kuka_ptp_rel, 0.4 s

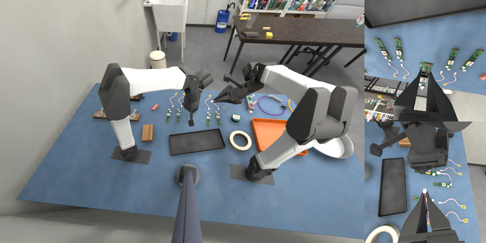R joints 13 7 102 64 48 84, 341 -86 175, -5 67 -74, 94 29 20, 7. L joints 49 13 96 53 103 44, 317 21 98, 38 -8 -92, 6 100 -6, 19. Camera -92 11 631, 53 8 -84, 15 -99 0

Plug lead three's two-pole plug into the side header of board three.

R: PTP_REL {A1 2.43, A2 0.95, A3 4.11, A4 -3.47, A5 -6.16, A6 -0.55}
R: GRIP(0.0)
L: PTP_REL {A1 11.72, A2 -3.03, A3 -5.27, A4 8.97, A5 8.95, A6 21.21}
L: GRIP(8.7)
